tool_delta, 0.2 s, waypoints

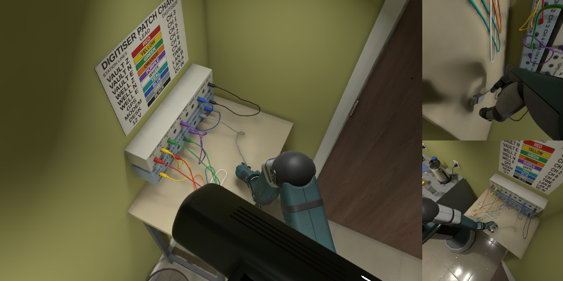R 118 1124 631, 39 66 64, -85 0 52, 28, tips 15 17 124, 15 77 125, 6 44 75. Base. Camera 2004, -3 82 57, 100 4 0

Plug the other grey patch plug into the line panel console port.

R513504508499500499499t500500500i500500500m500500500 B500500500
